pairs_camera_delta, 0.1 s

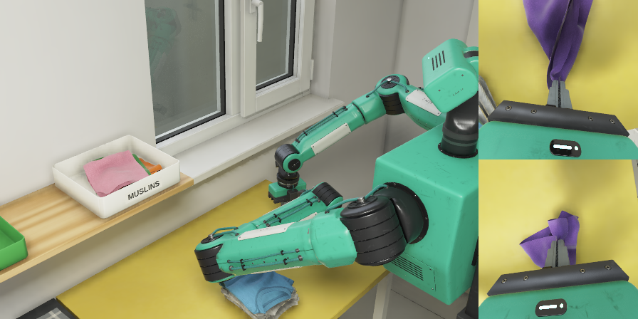R 149 179 1885, 0 87 48, 91 -20 36, 2. L 216 260 1750, -10 73 67, 93 -17 32, 2. Base. Camera 1907, 0 -87 -49

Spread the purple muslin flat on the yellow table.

R: position x=+1 y=-13 z=-4 rotation rx=+0.2 ry=+1.0 rz=+0.3 grip=-2 | L: position x=-4 y=-13 z=-5 rotation rx=-2.0 ry=+3.4 rz=+1.7 grip=+2 | base forward=+0 left=+0 turn_left=+0.0
